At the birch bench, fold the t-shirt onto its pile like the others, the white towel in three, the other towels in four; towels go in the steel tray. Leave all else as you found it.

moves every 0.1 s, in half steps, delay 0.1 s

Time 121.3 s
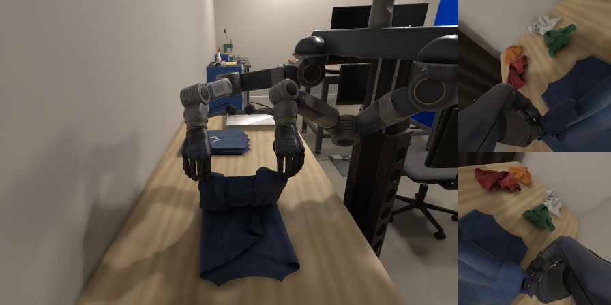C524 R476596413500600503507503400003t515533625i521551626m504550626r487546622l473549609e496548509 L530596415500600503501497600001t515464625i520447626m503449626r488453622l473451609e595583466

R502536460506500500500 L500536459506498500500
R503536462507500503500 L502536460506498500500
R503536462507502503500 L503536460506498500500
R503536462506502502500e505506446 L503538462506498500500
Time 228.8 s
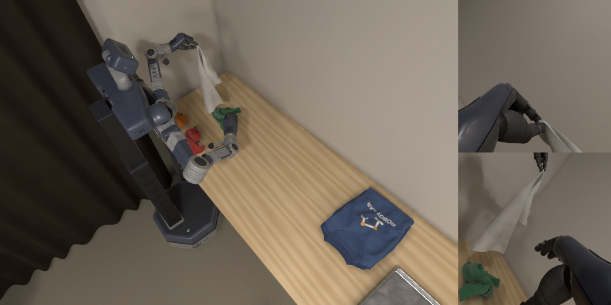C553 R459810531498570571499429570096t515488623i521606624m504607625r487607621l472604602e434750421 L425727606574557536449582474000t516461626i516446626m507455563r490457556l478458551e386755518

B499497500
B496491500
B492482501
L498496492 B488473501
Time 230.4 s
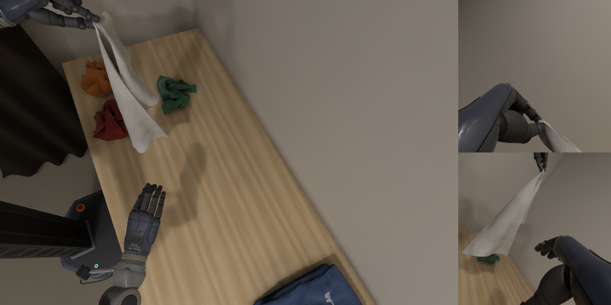C566 R457667275510570570510429570096t515488623i521606624m504607625r487607621l472604602e415608170 L435585354578557524445582483000t516461626i516446626m507455563r490457556l478458551e383612274

B482459501
B485466501
B489473501
B492481501
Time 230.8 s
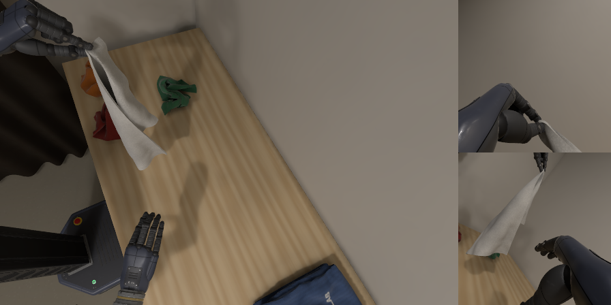C566 R458667258509570570510429570096t515488623i521606624m504607625r487607621l472604602e416608154 L436584337578557524446582483000t516461626i516446626m507455563r490457556l478458551e385612258

B495489500
hold
hold
hold
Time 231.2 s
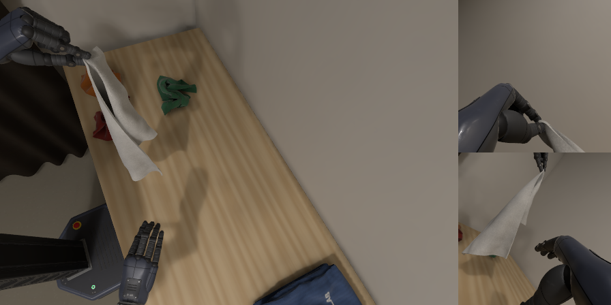C566 R458667256509570570510429570096t515488623i521606624m504607625r487607621l472604602e417608151 L436585335578557524446582482000t516461626i516446626m507455563r490457556l478458551e385612255

hold
hold
R497498497 L496498495
hold
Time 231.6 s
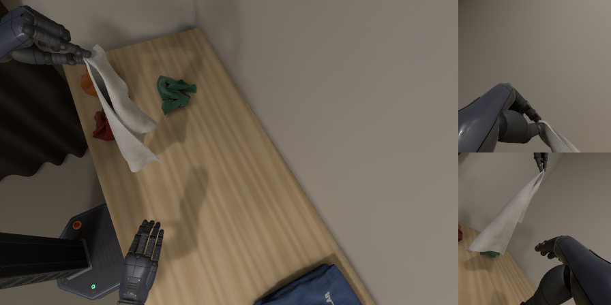C566 R458667256509570570510429570096t515488623i521606624m504607625r487607621l472604602e416607151 L436585335578557524446582482000t516461626i516446626m507455563r490457556l478458551e384612254

hold
hold
hold
hold
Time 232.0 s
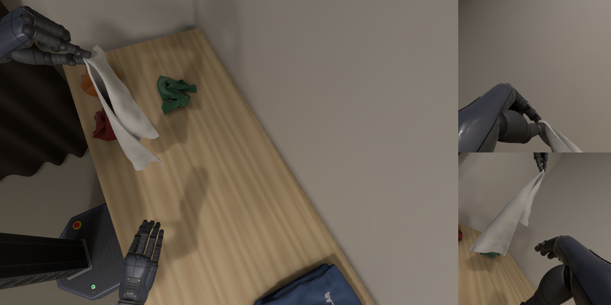C566 R458667256509571570510429570096t515488623i521606624m504607625r487607621l472604602e416607150 L436585335578557524445582482000t516461626i516446626m507455563r490457556l478458551e385612255

hold
hold
hold
hold
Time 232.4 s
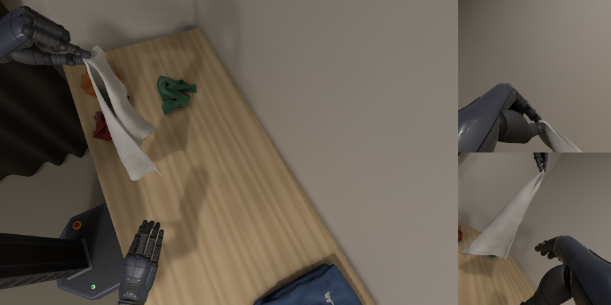C566 R458667256509570570510429570096t515488623i521606624m504607625r487607621l472604602e416607150 L436585335578557524446582482000t516461626i516446626m507455563r490457556l478458551e385612254

hold
hold
hold
hold
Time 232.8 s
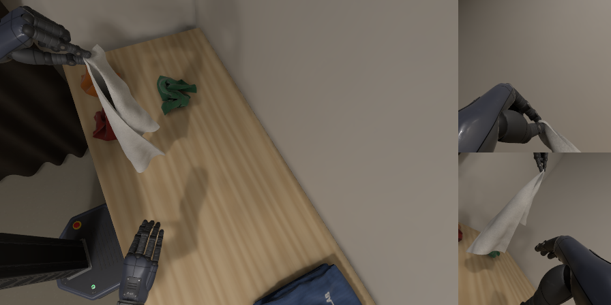C566 R458667256509570570510429570096t515488623i521606624m504607625r487607621l472604602e416607151 L436585335578557524446582482000t516461626i516446626m507455563r490457556l478458551e385612255

hold
hold
hold
hold
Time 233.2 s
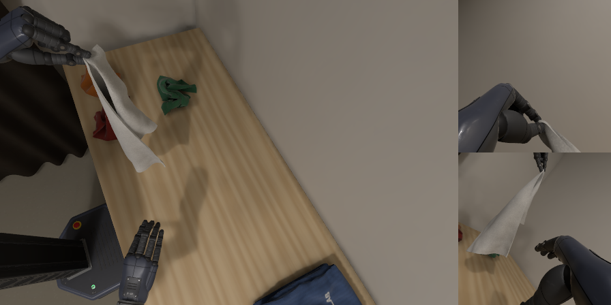C566 R458667256509570570510429570096t515488623i521606624m504607625r487607621l472604602e416607151 L436585335578557524446582482000t516461626i516446626m507455563r490457556l478458551e385612255

hold
hold
hold
hold
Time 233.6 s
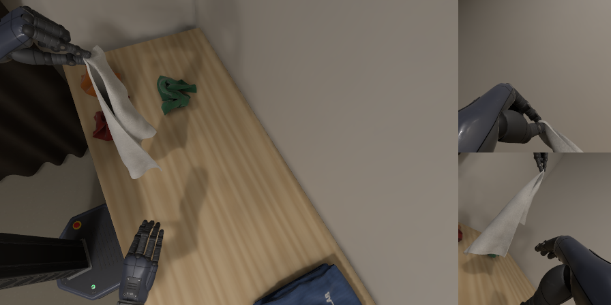C566 R458667256509570570510429570096t515488623i521606624m504607625r487607621l472604602e416607151 L436585335578557524446582482000t516461626i516446626m507455563r490457556l478458551e385612255

hold
hold
hold
hold
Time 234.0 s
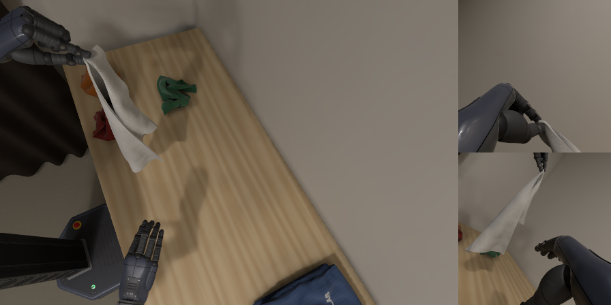C566 R458667256509570570510429570096t515488623i521606624m504607625r487607621l472604602e416607151 L436585335578557524446582482000t516461626i516446626m507455563r490457556l478458551e385612255

hold
hold
hold
hold
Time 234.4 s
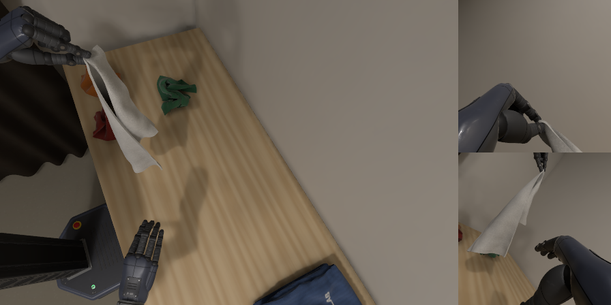C566 R458667256509570570510429570096t515488623i521606624m504607625r487607621l472604602e416607151 L436585335578557524446582482000t516461626i516446626m507455563r490457556l478458551e385612255

hold
hold
hold
hold
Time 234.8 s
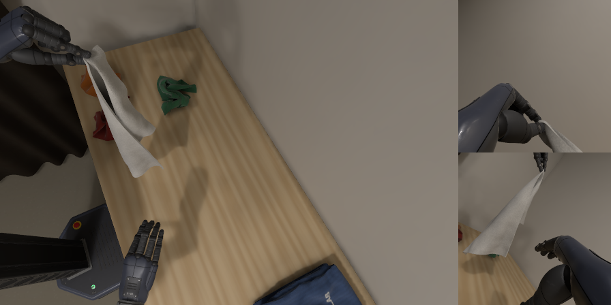C566 R458667256509570570510429570096t515488623i521606624m504607625r487607621l472604602e416607151 L436585335578557524446582482000t516461626i516446626m507455563r490457556l478458551e385612255

hold
hold
hold
hold
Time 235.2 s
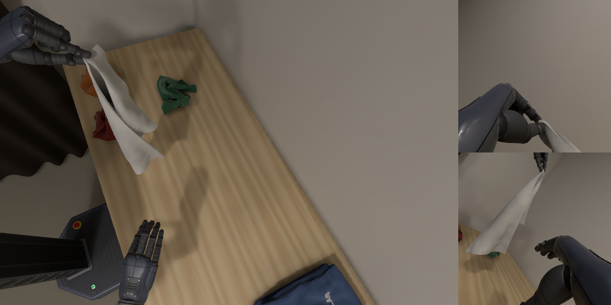C566 R458667256509570570510429570096t515488623i521606624m504607625r487607621l472604602e416607151 L436585335578557524446582482000t516461626i516446626m507455563r490457556l478458551e385612255

hold
hold
hold
hold
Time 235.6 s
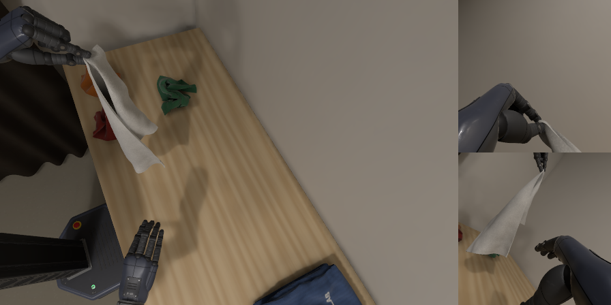C566 R458667256509570570510429570096t515488623i521606624m504607625r487607621l472604602e416607151 L436585335578557524446582482000t516461626i516446626m507455563r490457556l478458551e385612255

hold
hold
hold
hold
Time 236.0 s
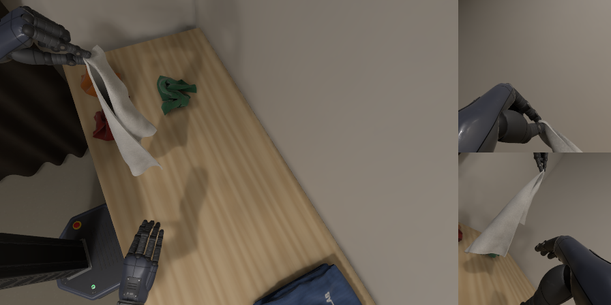C566 R458667256509570570510429570096t515488623i521606624m504607625r487607621l472604602e416607151 L436585335578557524446582482000t516461626i516446626m507455563r490457556l478458551e385612255

hold
hold
hold
Le518536522
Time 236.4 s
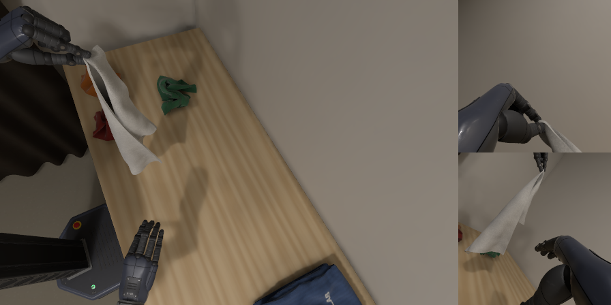C566 R458667256509570570510429570096t515488623i521606624m504607625r487607621l472604602e416607151 L436585335578557524446582482000t516461626i516446626m507455563r490457556l478458551e385612255

Le536574548
L497498503e540584563
Le535578569
Le529572574
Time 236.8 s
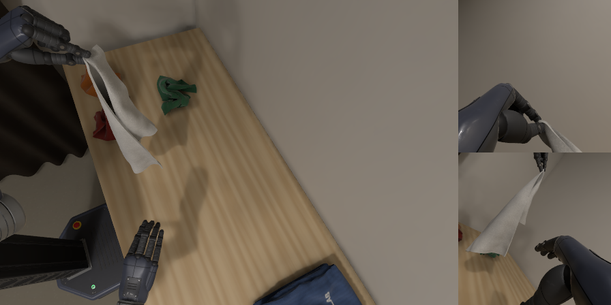C566 R458667256509571570510429570096t515488623i521606624m504607625r487607621l472604602e416607151 L436585335578557524445582482000t516461626i516446626m507455563r490457556l478458551e392628267

Le524566578
Le520560579
Le515552583
Le510546587
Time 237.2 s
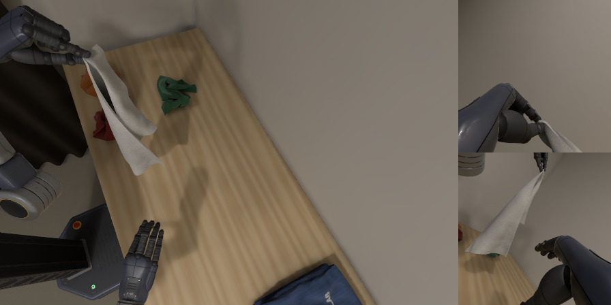C566 R458667256509570570510429570096t515488623i521606624m504607625r487607621l472604602e416607150 L436585335578557524445582482000t516461626i516446626m507455563r490457556l478458551e397641285

Le506540587
Le503534584
Le499528585
Le495524586
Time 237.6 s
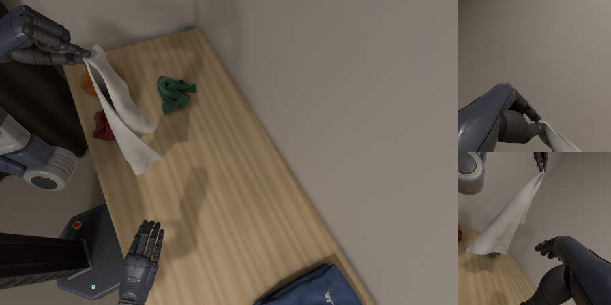C566 R458667256509570570510429570096t515488623i521606624m504607625r487607621l472604602e416607150 L436585335578557524445582482000t516461626i516446626m507455563r490457556l478458551e397649304

Le492518586
Le491512584
Le487508582
Le482504583
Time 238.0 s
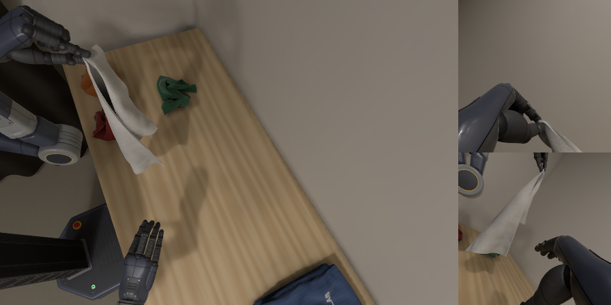C566 R458667256509570570510429570096t515488623i521606624m504607625r487607621l472604602e416607150 L436585335578557524445582482000t516461626i516446626m507455563r490457556l478458551e395651322

Le479498583
Le477494583
Le475488581
Le471484579
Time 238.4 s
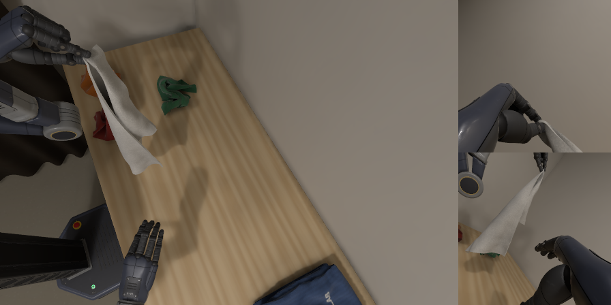C566 R458667256509570570510429570096t515488623i521606624m504607625r487607621l472604602e416607150 L436585335578557524445582482000t516461626i516446626m507455563r490457556l478458551e390650340

Le467478580
L496496501e464474580
Le463468578
Rt500503501i500497501m500496500r500495500l500498501 L496500501e458466572
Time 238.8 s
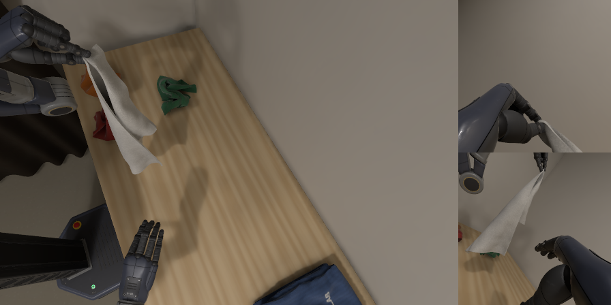C566 R458667256509570570510429570096t515488623i521606624m504607625r487607621l472604602e416607150 L436584335578557524445582482000t516461626i516446626m507455563r490457556l478458551e382644358

R498498507502502509500t500511501i500488501m500488500r500487500l500491504 L498504504500510500500e455492546
R501496514503504520500t500511501m500487500r500487500l500492504 L501506507500520500500e455524518
R504494517504504525500t500512500i500488500m500487500r500488500 L502510512500526503500
R504494517504504525500t500503500i500499500m500499500r500495500l500496502 L502510512500526503500
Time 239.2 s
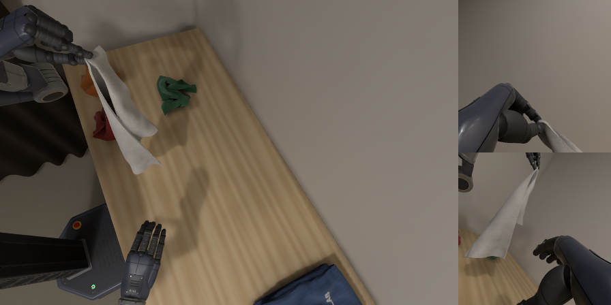C566 R459667258502570572520429568079t515500624i521593625m504593625r487593621l472596606e419607152 L437586336580558515443581489000t516461626i516446626m507455563r490457556l478458551e373645364

R503496516504504525500t500502500i500497500m500498500r500497500l501496502 L502508512500526500500
R501494517504504525500t500504500i500498500m500499500 L502508512500526500500
R503494516504504525500t500509500i500494500m500496500 L502510512501524502500
R503496516504504525500t500501500i500499500m500499500 L500510510501524502500
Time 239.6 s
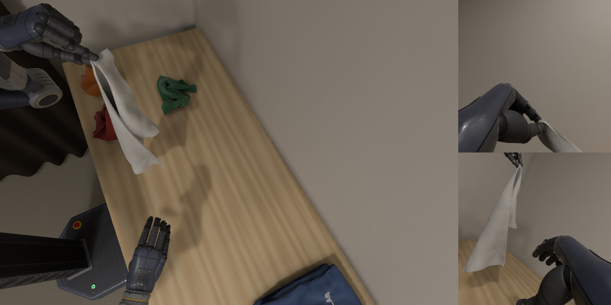C566 R459666262491567574535433565070t515505624i521590625m504591625r487591621l473592608e423607154 L438589338580559500441580501000t516461626i516446626m507455563r490457556l478458551e365651363

R503496516506504523500t500499500i500499500m500498500 L503508510500526500500
R501496517506504523500i500501500 L503508510498526501500
R501496517504504525500 L503510510500524503500
R503496516504504525500 L503510510501524502500
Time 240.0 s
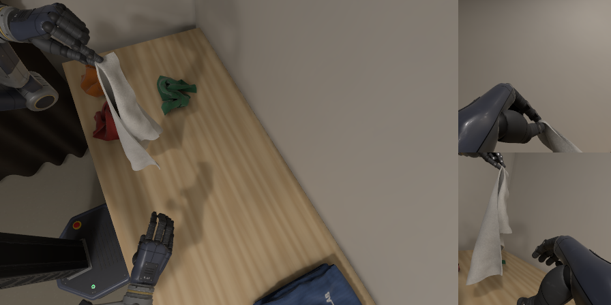C566 R460665266481561577549439561070t515504624i521589625m504589625r487591621l473592608e427607157 L439591340578561484441580512000t516461626i516446626m507455563r490457556l478458551e362654363

R501496514504504525500 L503510510501526502500
R500496516504504525500 L503508510500526503500
R501496517504506525500 L502508509498524501500
R501496517504504525500 L501508507500524500500
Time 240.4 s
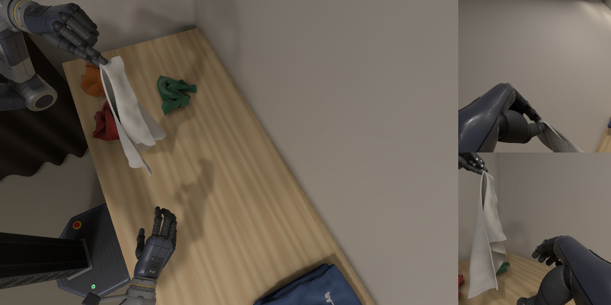C566 R460664270472554579563447558070t515504624i521589625m504589625r487591621l473592608e430607159 L440593341573561470443579523000t516461626i516446626m507455563r490457556l478458551e361654363

R499494518504504525500 L501506507501524502500
R499496518504504525500 L501504507501524502500
R497496518504504525500 L501504504500522500500
R498496517504504525500 L501504504500522500500
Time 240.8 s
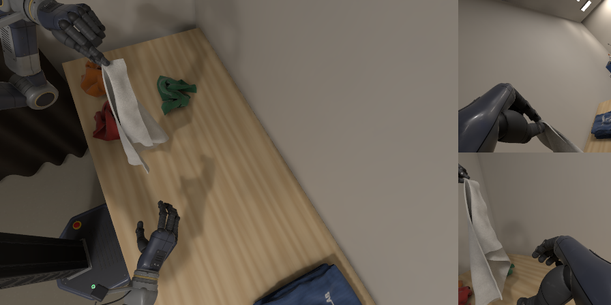C566 R461663274465546582573459554070t515504624i521589625m504589625r487591621l473592608e433608161 L441595342566562458448578533000t517461626i516446626m507455563r490457556l478458551e363652364

R497496518506504523500 L500504503501524502500
R498496520504504525500 L501504504501524502500
R498496520504506525500 L501506504501522502500
R497496518504504525500 L501506504501522502500
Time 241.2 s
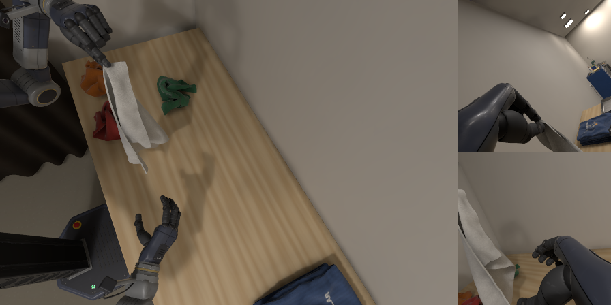C566 R460662278460536584582472551070t515504624i521589625m504589625r487591621l473592608e436609164 L441596343557563447454578543000t517461626i516446626m507455563r490457556l478458551e366649365

R497496518504504525500 L501504504500524500500
R497496518504504525500 L501504504500524500500
R495496519504504525500 L503504503501522502500
R497496518504504525500 L503504503501522502500
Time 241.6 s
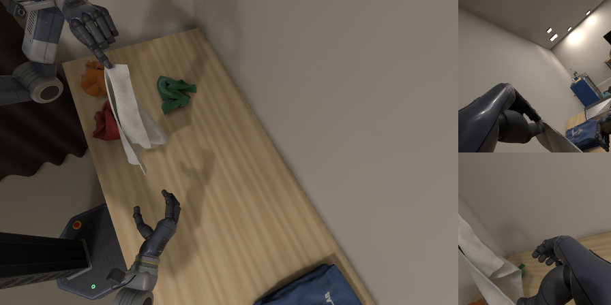C566 R460661282456525587587487548070t515504624i521589625m504589625r487591621l473592608e438611166 L442597344547564439461577551000t517461626i516446626m507455563r490457556l478458551e370645366

R497496518504504525500 L503504503501524502500
R497498518506504523500 L500504503503522500500
R497498512504504515500 L498502501502514499500
hold
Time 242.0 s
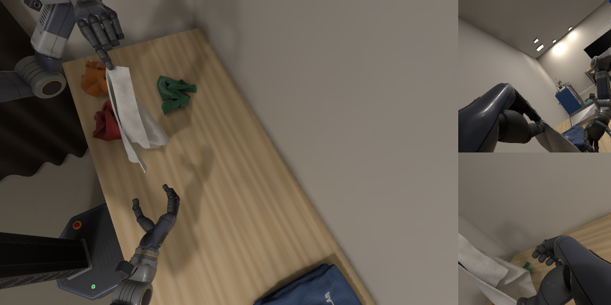C566 R460660286456515588589500545070t515504624i521589625m504589625r487591621l473592608e440613168 L442598344537564433470577557000t517461626i516446626m507455563r490457556l478458551e374641367

hold
hold
hold
hold
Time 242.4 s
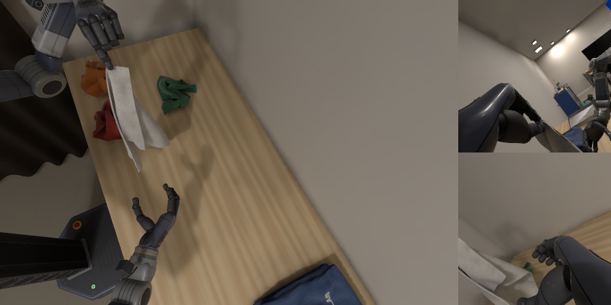C566 R459660286456515589590500544070t515504624i521589625m504589625r487591621l473592608e440613168 L442598344537564433470577557000t517461626i516446626m507455563r490457556l478458551e374641367

R499500498 L500500497
L500500497
Le497496505
hold
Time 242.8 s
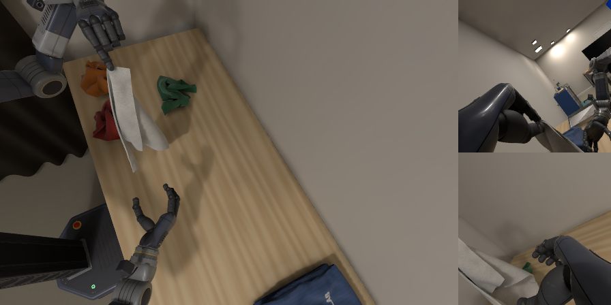C566 R460660286456515589590500545070t515504624i521589625m504589625r487591621l473592608e440613168 L442599344537564433470577557000t517461626i516446626m507455563r490457556l478458551e373641367

hold
hold
hold
hold
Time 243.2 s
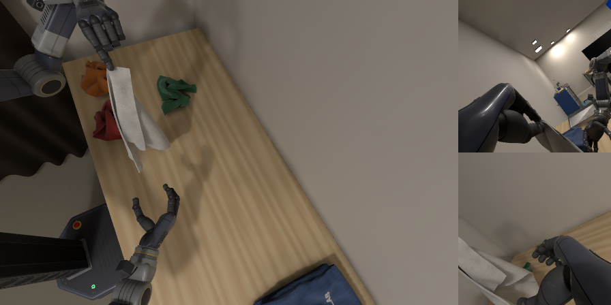C566 R460660286456515589590500545070t515504624i521589625m504589625r487591621l473592608e440613168 L442598344537564433470577557000t517461626i516446626m507455563r490457556l478458551e373640367

hold
hold
hold
hold
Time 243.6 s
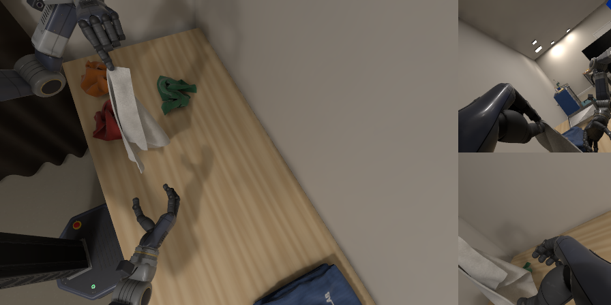C566 R460660286456515589590500545070t515504624i521589625m504589625r487591621l473592608e440613168 L442598344537564433470577557000t517461626i516446626m507455563r490457556l478458551e373640367

hold
hold
hold
hold
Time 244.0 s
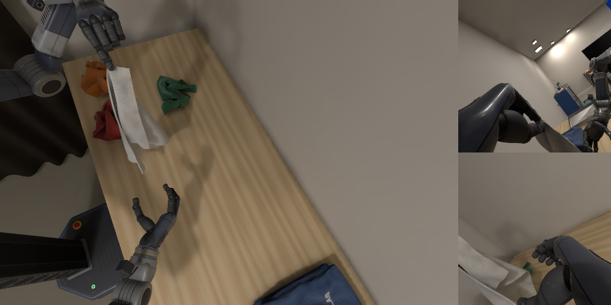C566 R460660286456515589590500545070t515504624i521589625m504589625r487591621l473592608e440613168 L442598344537564433470577557000t517461626i516446626m507455563r490457556l478458551e373640367

hold
hold
hold
hold
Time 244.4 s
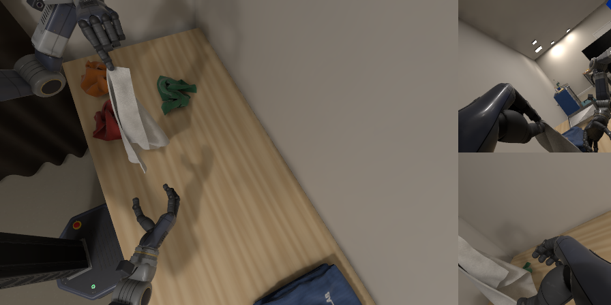C566 R460660286456515589590500545070t515504624i521589625m504589625r487591621l473592608e440613168 L442598344537564433470577557000t517461626i516446626m507455563r490457556l478458551e373640367

hold
hold
hold
hold
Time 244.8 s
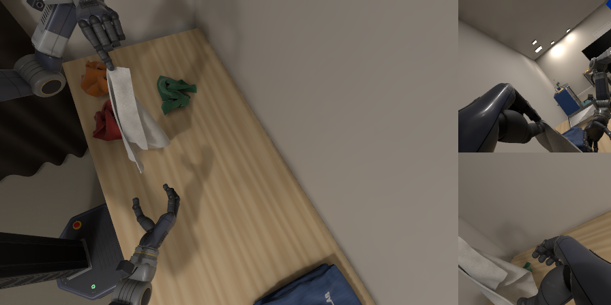C566 R460660286456515589590500545070t515504624i521589625m504589625r487591621l473592608e440613168 L442598344537564433470577557000t517461626i516446626m507455563r490457556l478458551e373640367

hold
hold
hold
hold
